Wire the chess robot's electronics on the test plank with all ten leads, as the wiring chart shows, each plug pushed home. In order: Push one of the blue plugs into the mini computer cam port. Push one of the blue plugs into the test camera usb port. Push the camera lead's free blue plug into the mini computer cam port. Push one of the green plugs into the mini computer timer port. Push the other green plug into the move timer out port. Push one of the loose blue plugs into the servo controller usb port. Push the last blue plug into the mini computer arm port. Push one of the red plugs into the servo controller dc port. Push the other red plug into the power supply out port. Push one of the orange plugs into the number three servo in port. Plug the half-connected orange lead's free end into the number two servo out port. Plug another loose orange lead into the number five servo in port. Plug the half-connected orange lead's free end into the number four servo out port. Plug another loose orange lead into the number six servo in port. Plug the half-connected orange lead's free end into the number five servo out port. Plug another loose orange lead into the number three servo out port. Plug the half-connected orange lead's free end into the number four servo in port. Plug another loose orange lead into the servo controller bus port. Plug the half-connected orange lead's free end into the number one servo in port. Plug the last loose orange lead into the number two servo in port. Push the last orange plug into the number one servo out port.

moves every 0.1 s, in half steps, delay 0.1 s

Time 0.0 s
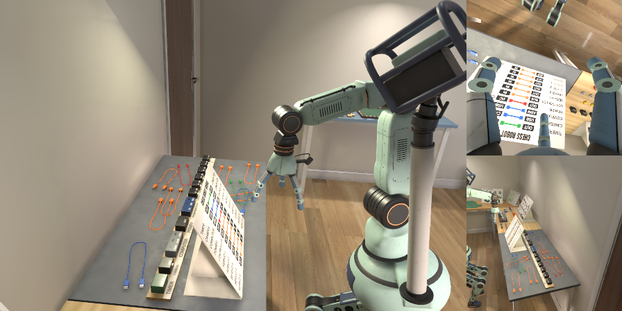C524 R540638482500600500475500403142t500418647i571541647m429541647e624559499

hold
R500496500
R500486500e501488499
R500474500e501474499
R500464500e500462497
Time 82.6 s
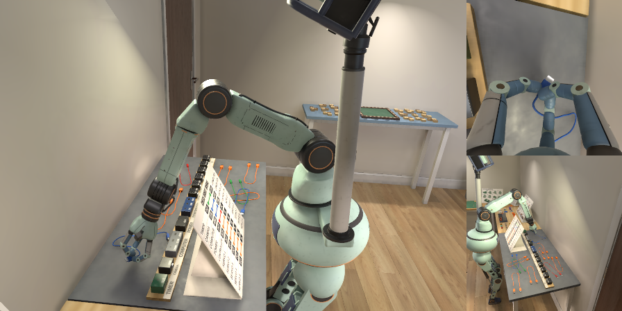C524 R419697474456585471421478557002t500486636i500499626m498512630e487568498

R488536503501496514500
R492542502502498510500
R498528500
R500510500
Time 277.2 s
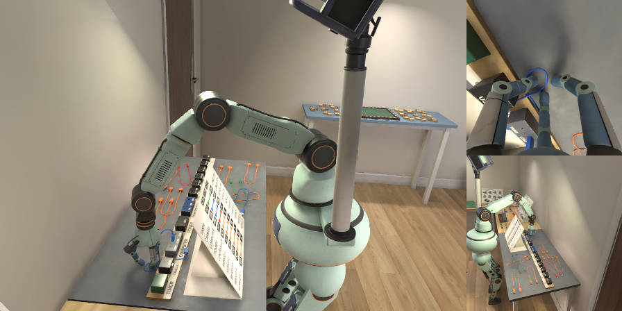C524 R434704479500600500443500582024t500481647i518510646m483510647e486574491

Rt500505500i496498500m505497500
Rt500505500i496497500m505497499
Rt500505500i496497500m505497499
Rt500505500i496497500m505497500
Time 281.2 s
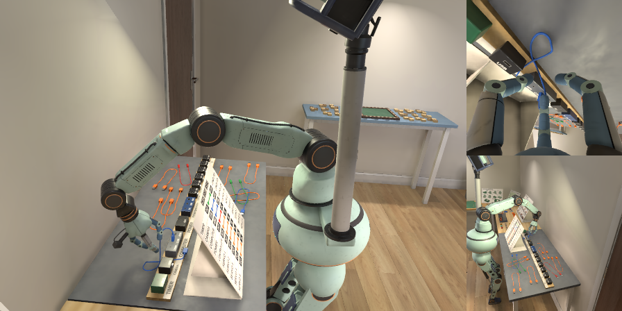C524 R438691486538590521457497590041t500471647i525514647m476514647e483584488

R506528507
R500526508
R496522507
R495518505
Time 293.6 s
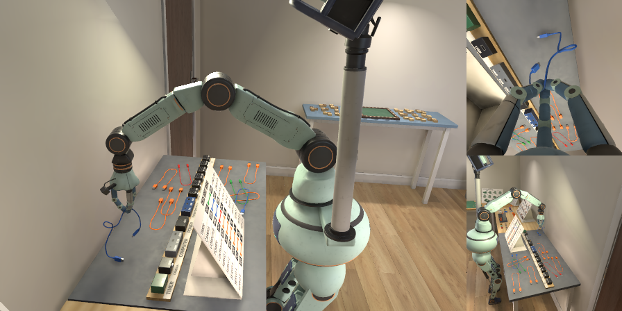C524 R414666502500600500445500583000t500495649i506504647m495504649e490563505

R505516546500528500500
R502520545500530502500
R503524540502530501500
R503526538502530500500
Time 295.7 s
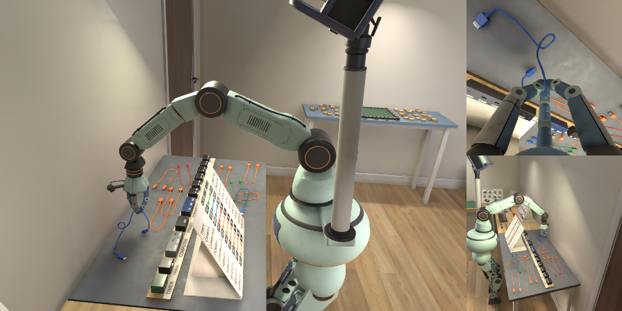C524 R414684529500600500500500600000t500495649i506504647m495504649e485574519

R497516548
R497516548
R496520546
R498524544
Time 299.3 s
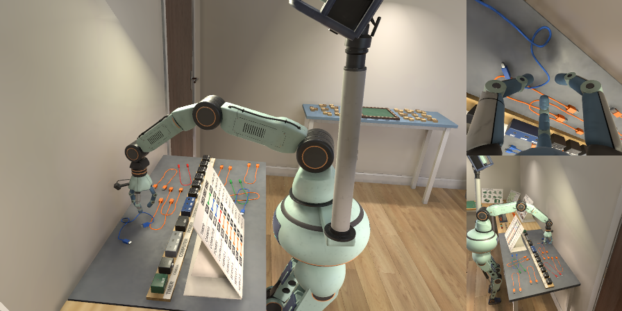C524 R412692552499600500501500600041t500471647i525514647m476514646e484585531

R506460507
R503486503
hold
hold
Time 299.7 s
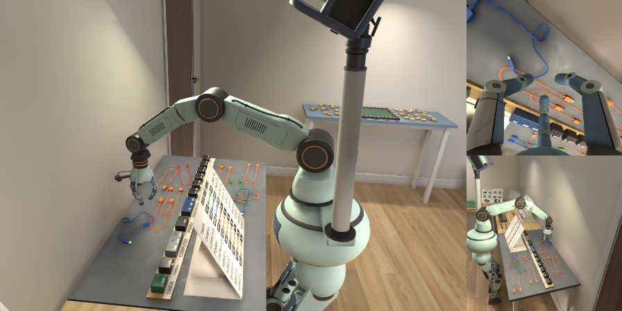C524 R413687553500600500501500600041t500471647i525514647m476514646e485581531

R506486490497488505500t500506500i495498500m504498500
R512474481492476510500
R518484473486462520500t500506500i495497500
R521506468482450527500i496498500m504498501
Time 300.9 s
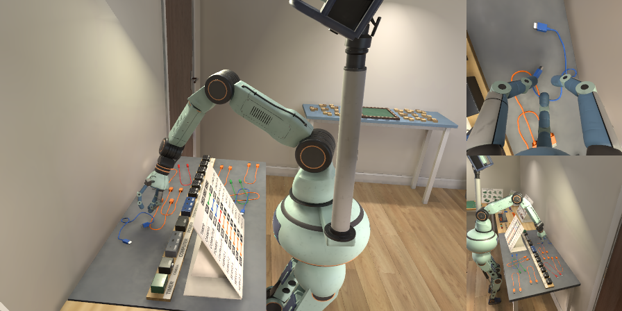C524 R421689538462586466427495568027t500478647i519511647m481511646e493567538

R516516474500464537500
R518520473500466537500
R514532480501474531500
R507538488503482520500
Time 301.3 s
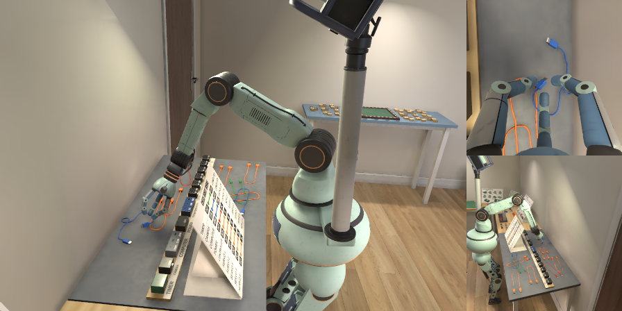C524 R424693532450575456417474550027t500478647i519511647m481511646e493571541

R503528495
hold
hold
hold
R478506511490500494500t500501500i499499500
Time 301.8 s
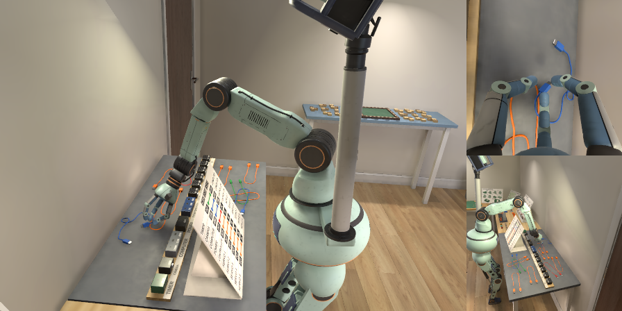C524 R425697532449573455417470547027t500478647i519511647m481511646e491574542

R461514519483502488500t500504499i494497498m505497498
R470522519488502491500t500501500i499500500m500499500
R486522509t500504499i495497498m505497498
R496518501t500500501i501501501m499500501
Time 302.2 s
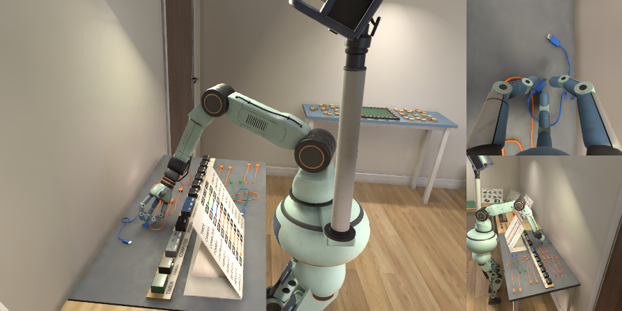C524 R419700535453572449415480549022t500481646i516509646m483509646e489583545

R498514500
R500508500i502501501
R500504500t500499500
hold
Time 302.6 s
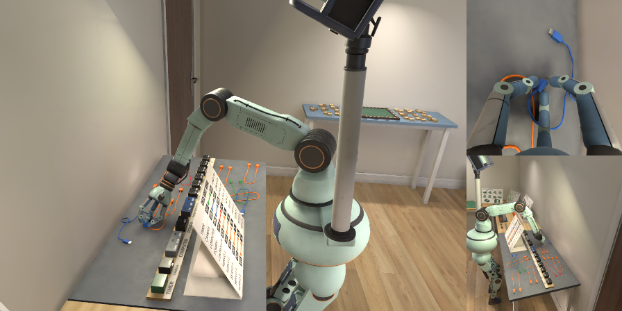C524 R419703535453572449415479549022t500481647i516510647m483509646e489585545

hold
Rt500506500i496497500m503498501
hold
R502500500t500506500i495498500m504498500
Rt500504500i495498500m505497500
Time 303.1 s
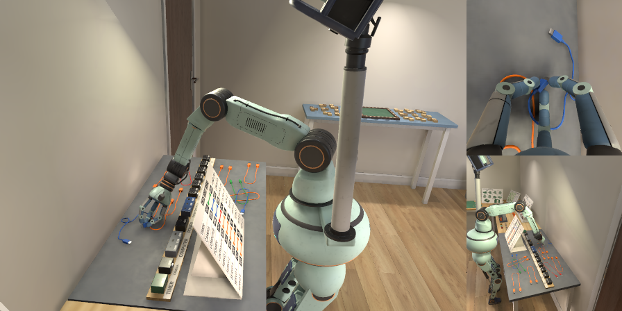C524 R419703535453572449415479549015t500485647i514507647m486508647e489584545

Rt500504498i495498498m505497498
Rt500507496i492495495m509495495
Rt500508496i492495495m510494494
R500502500m508494495
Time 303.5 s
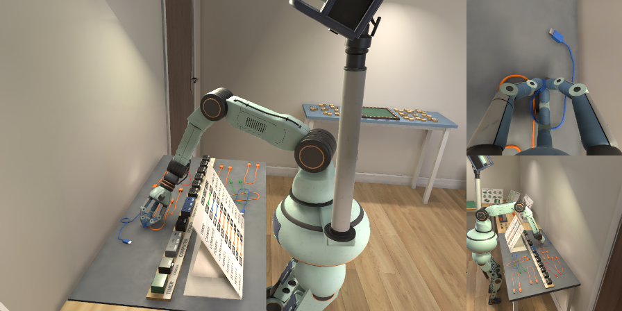C524 R419703535453572449415479549005t500488646i508505644m490507646e489584545

Rt500506498i497498499m505494497
R500504500i498499499m503494497
Rt500506497i497498499m504493497
Rt500507496i496498498m505492496
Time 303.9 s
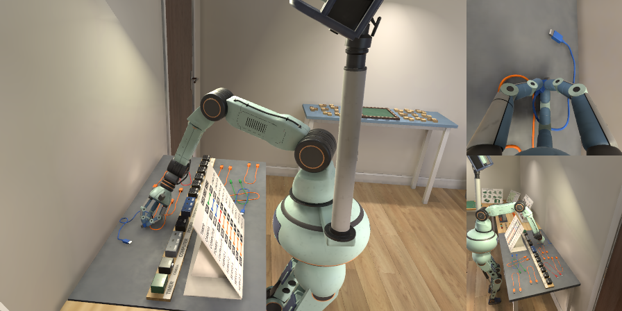C524 R419703535453572449415479549005t500489646i507504644m491507646e489585545

Ri495498498m506492496
hold
hold
R500506500
hold
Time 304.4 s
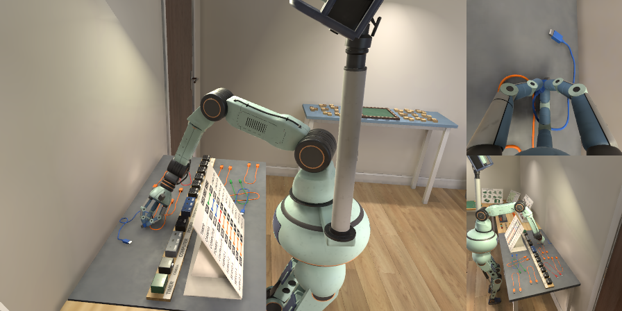C524 R419703535453572449416479549005t500489646i507504644m491507646e489585545

hold
Rm505491496
R500502498t500508496i494497497m506490495
R500498498
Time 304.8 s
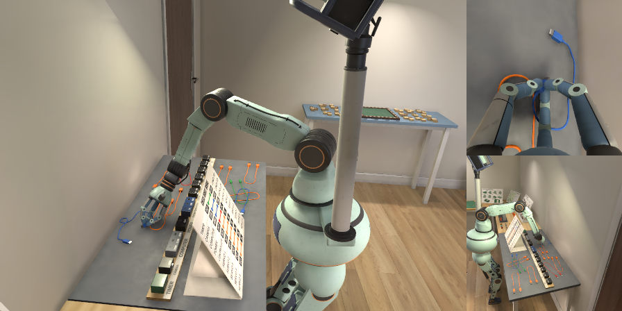C524 R419703535453572449416479549005t500489646i507504644m491507646e489585545

R500486500
R500468500t500507497i497499499m505491496
R497446497t500506497i500501500m504492496
R494426491502498500500
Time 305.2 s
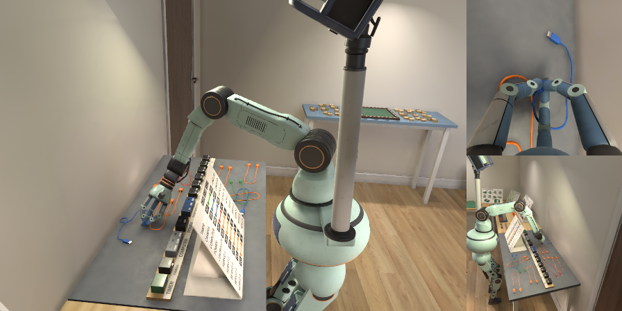C524 R419698535453572449416479549004t500488646i506504644m490506646e491579544

R492414483505498497500
R488412476507498496500t500507497i500499500
R485418471509496496500t500508496i499499500
R483416469509494496500m505492496
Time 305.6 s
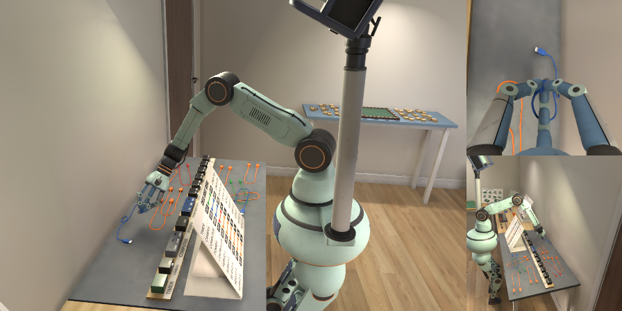C524 R417680531455575452415479547005t500488646i506504644m490506646e495564537

R484418469509496496500
R486418468510496498500i499499499m505491496
R487416470510496498500
R489414472509496496500
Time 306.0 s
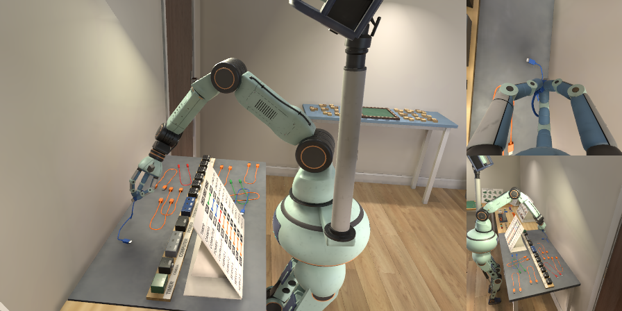C524 R414662524458580457413477543004t500488646i506504644m489506646e501552529

R492416473509494496500
R494416473509494496500
R494414473509496496500
R494412473509496496500
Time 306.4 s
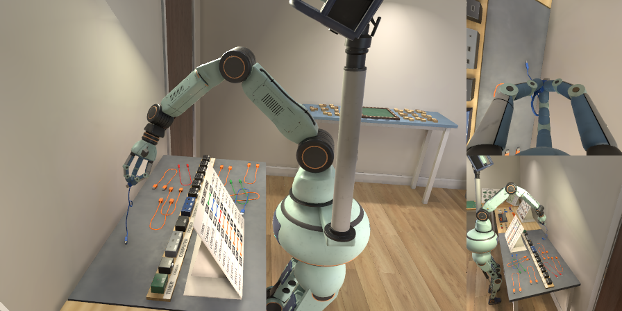C524 R413643518462584461410477538004t500488646i506504644m489506646e507543522

R496414472509494494500t500509496i500499500m506492495
R496414474509494494500
R496416474509496496500
R496414474509496496500
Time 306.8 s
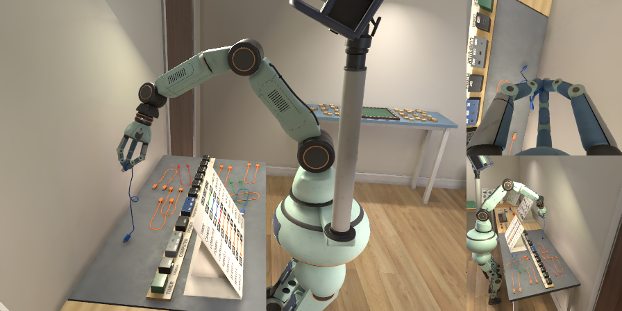C524 R412625512467588466408478533004t500489646i506504644m489506646e513537517

R496422476507496496500
R496440482505496497500
R497460486t500509495i500498500m507491495
R499482494502498500500
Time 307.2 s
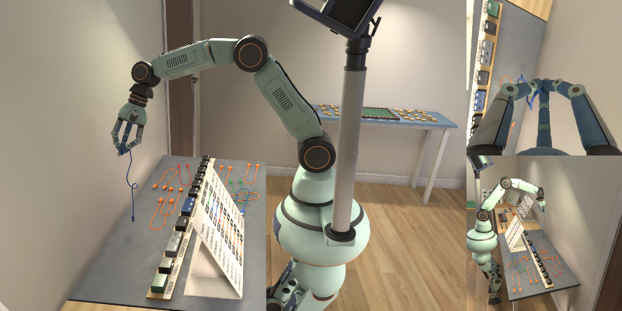C524 R412609508470590470407479530004t500489646i506504644m489506646e515535515

hold
Rt500508496
hold
hold
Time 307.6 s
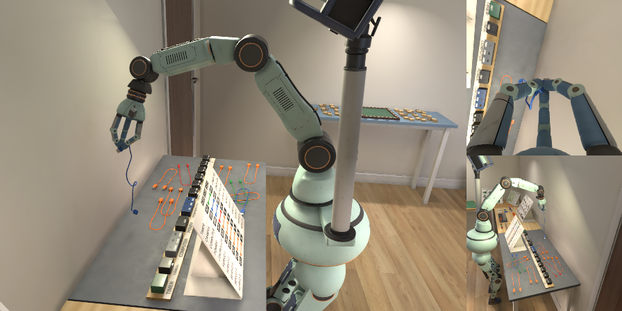C524 R412608507470591470407479529004t500489646i507503644m489506646e515535514

hold
hold
hold
hold
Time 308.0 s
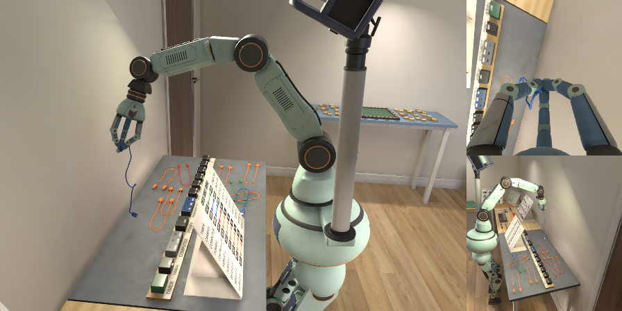C524 R412608508470591470407479529004t500489646i507503644m489506646e515535514

hold
hold
hold
hold
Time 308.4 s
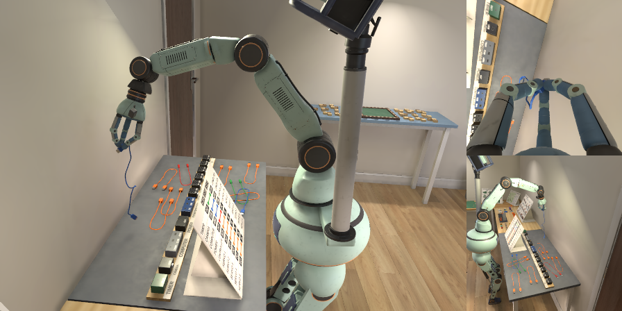C524 R412608508470591470407479529004t500489646i507503644m489506646e515535514

hold
hold
hold
hold
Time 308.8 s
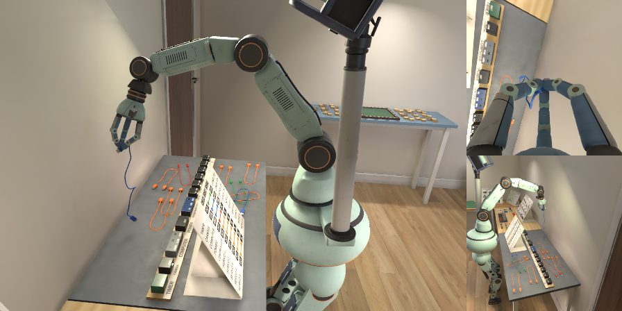C524 R412608508470591470407479529004t500489646i507503644m489506646e515535514

hold
hold
Rt499509496i499500500
hold
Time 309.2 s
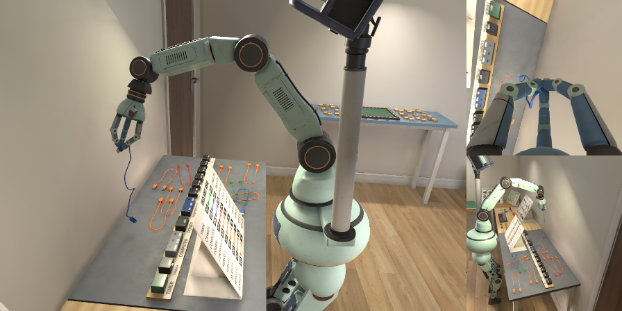C524 R412608508470591470407479529004t500489646i507503644m489506646e515535514

hold
hold
hold
hold
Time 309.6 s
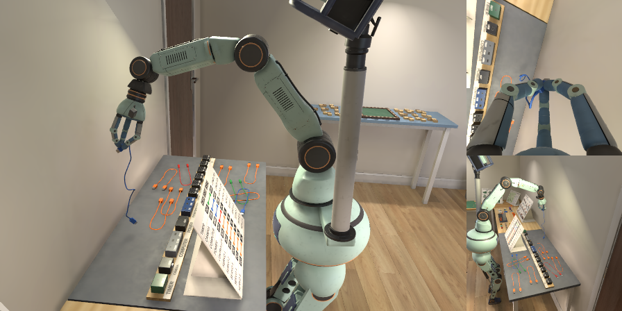C524 R412608508470591470407479529004t500489646i506504644m489506646e515535514

Rt499509495m508490494
hold
hold
Rt499509495i499499499
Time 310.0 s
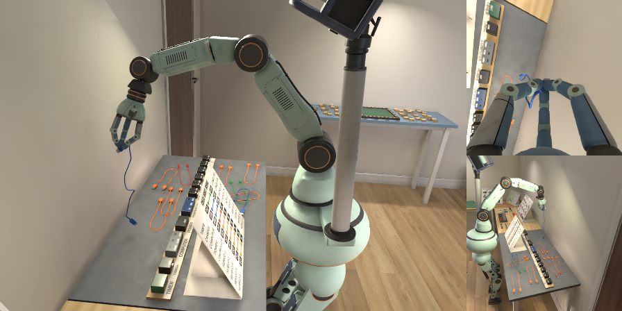C524 R412608508470591470407479529004t500489646i506504644m489506646e515535514

Rt499509495
Rt499509495
Rt499509495
hold
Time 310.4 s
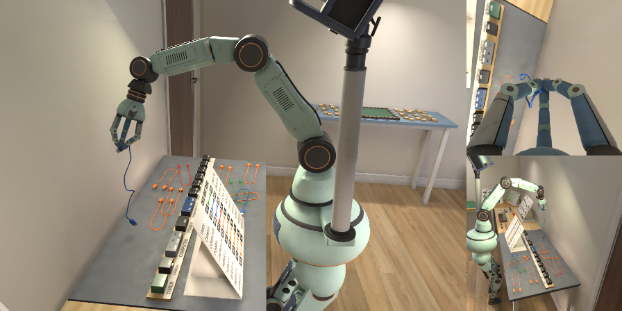C524 R412608508470591470407479529004t500489646i506504644m489506646e515535514

hold
hold
hold
hold
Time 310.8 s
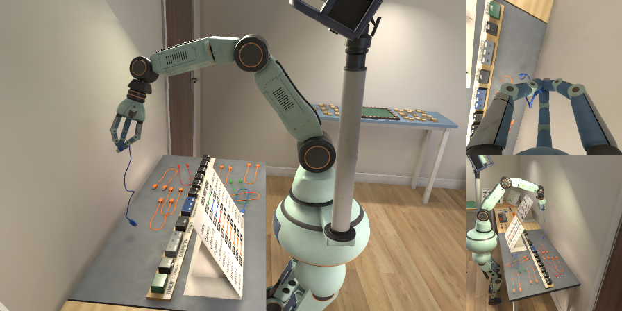C524 R412608508470591470407479529004t500489646i506504644m489506646e515535514

hold
hold
hold
hold
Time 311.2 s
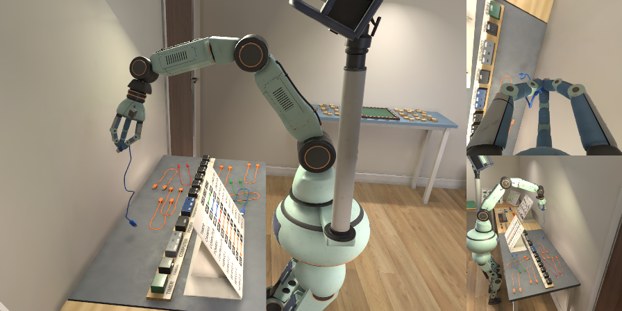C524 R412608508470591470407479529004t500489646i506504644m489506646e515535514

hold
hold
hold
hold
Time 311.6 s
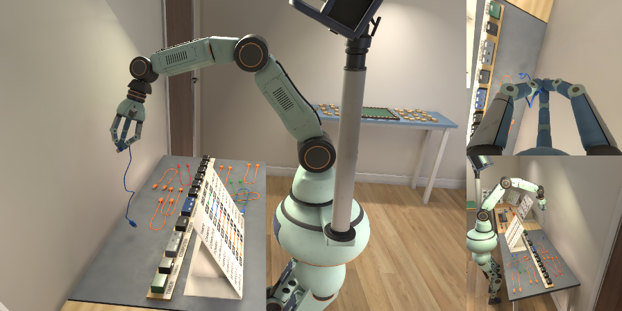C524 R412608508470591470407479529004t500489646i506504644m489506646e515535514

hold
hold
hold
hold
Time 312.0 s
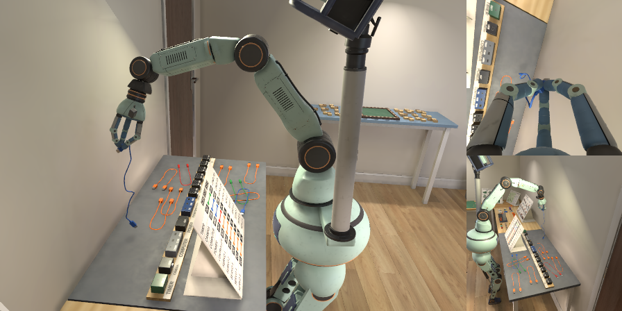C524 R412608508470591470407479529004t500489646i506504644m489506646e515535514

R495498487501518496500
R491496471502538491500
R488494456504552489500
R486494450506562488500
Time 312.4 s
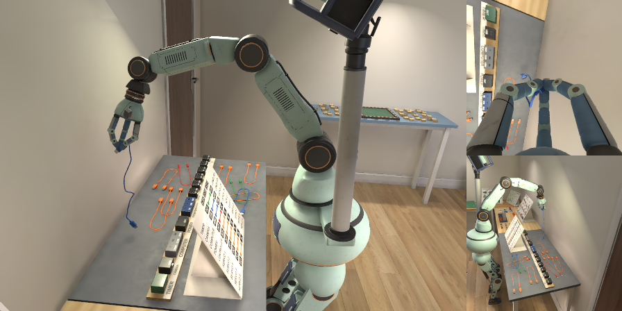C524 R410608504469592477413482546004t500489646i506504644m489506646e515535511

R486494448506566490500
R486494448507566494500
R488498447506568499500
R488502447506568501500
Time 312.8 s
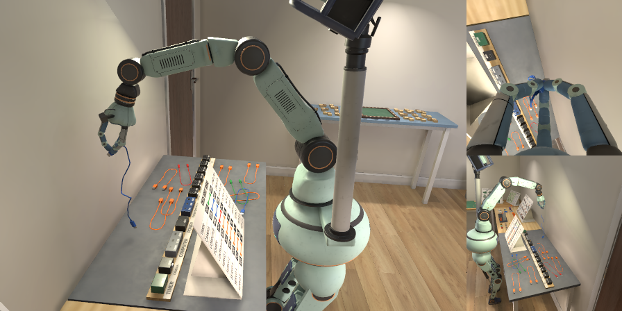C524 R407607493468595496444484581004t500489646i506504644m489506646e512537502

R488506447505568503500
R490510447506568507500
R490512447505568511500
R492512448505566513500
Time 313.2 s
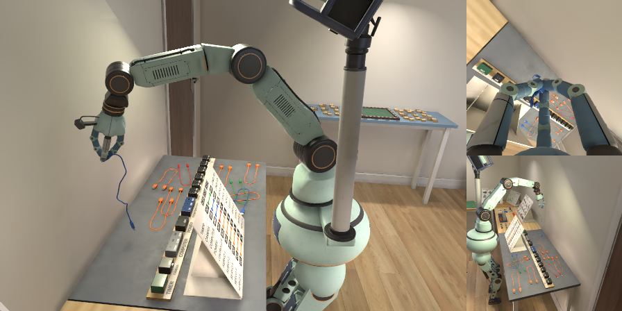C524 R405608482469594516491480598004t500489646i506504644m489506646e507542492

R494512458505554511500
R495510468502540510500
R496506482501522506500
R499502494501508504500
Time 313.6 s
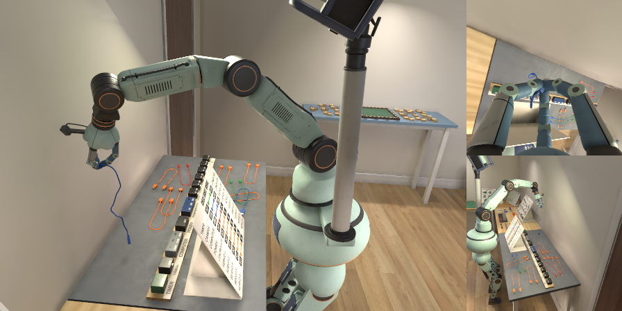C524 R404610474470591529528479594004t500489646i506504644m489506646e504548485

hold
hold
hold
hold
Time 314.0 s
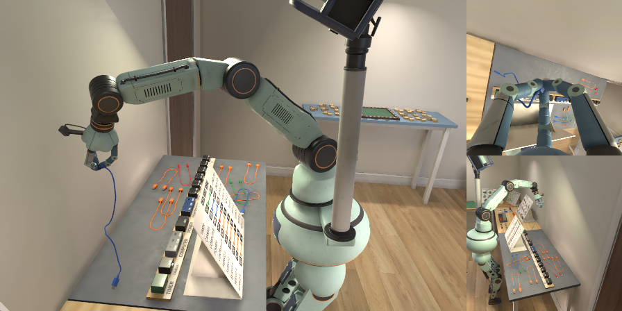C524 R404610474470590530530479593004t500489646i506504644m489506646e504548485

hold
hold
hold
hold
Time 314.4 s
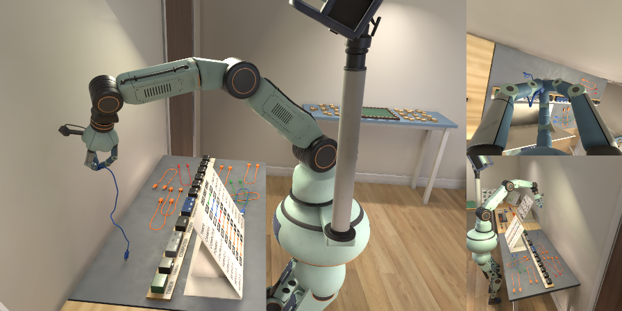C524 R404611474470590530530479593004t500489646i506504644m489506646e504548485

hold
hold
hold
hold
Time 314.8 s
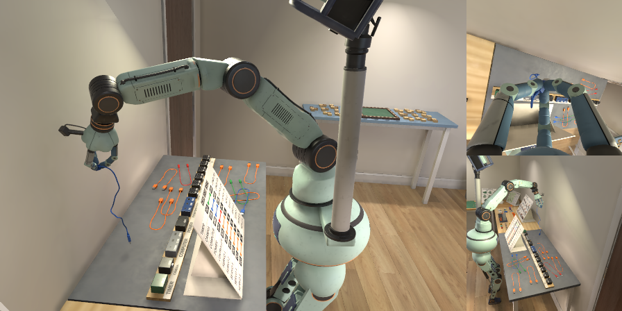C524 R404611474470590530530479593004t500489646i506504644m489506646e504548485

hold
hold
hold
hold
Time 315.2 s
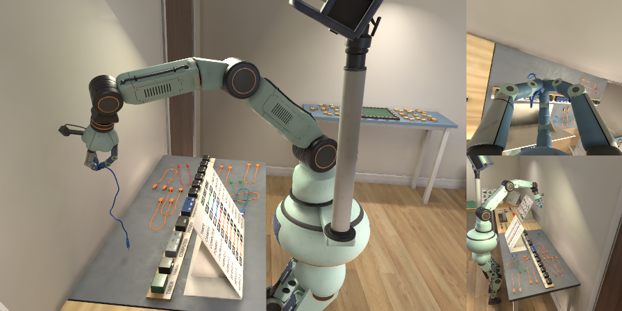C524 R404611474470590530530479593004t500489646i506504644m489506646e504548485

hold
hold
hold
hold
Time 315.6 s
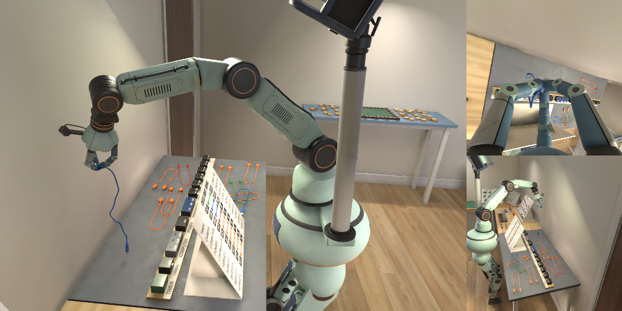C524 R404611474470590530530479593004t500489646i506504644m489506646e504548485

Rt499509496i499500500m509490494
hold
hold
hold
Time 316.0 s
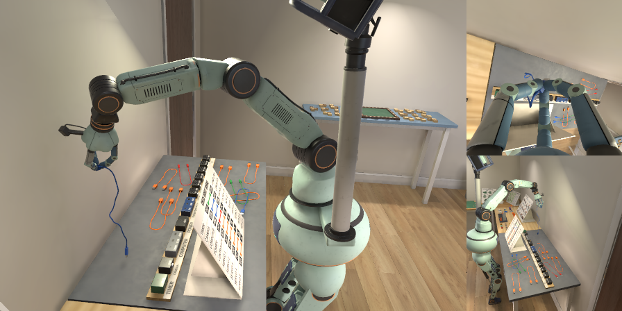C524 R404611474470590530530479593004t500489646i506504644m490506646e504548485

hold
hold
hold
hold
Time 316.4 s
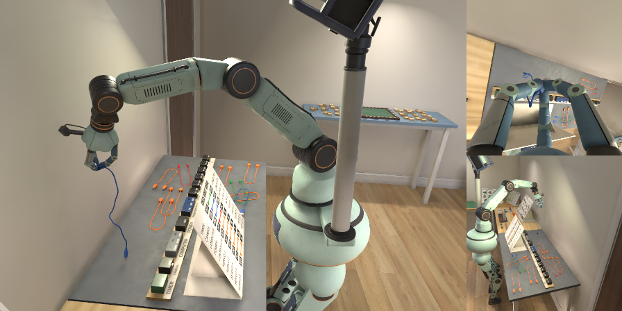C524 R404611474470590530530479593004t500489646i506504644m490506646e504548485

hold
hold
hold
hold
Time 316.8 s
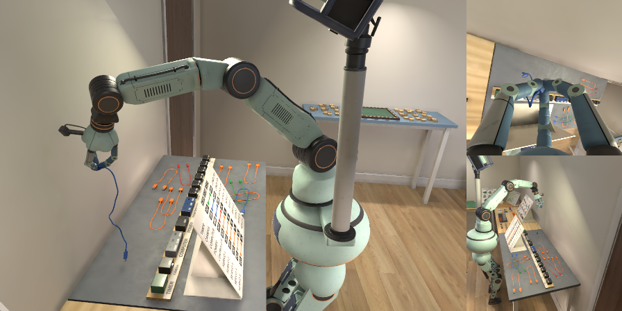C524 R404611474470590530530479593004t500489646i506504644m490506646e504548485

hold
hold
hold
hold
